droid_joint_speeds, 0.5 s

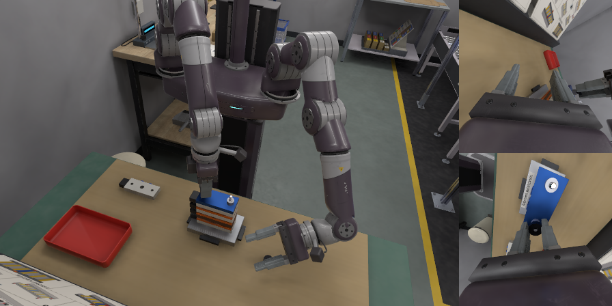R joints -36 40 20 83 0 38 97, 424 78 168, 0 0 -100, 87 49 0, 26. L joints 35 57 68 17 -104 -79 -95, 530 255 117, 49 -82 -29, -48 -53 70, 63. Torso joints 837. Base. Camera 926 283 784, -72 -21 -66, -32 94 6

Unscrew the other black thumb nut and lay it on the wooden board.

[0.00, 0.03, -0.07, 0.03, 0.00, 0.02, -2.24, 1.00, 0.03, 0.23, -0.22, 0.03, -0.56, -0.64, -1.43, 0.29, -0.004, 0.000, 0.000, 0.000]
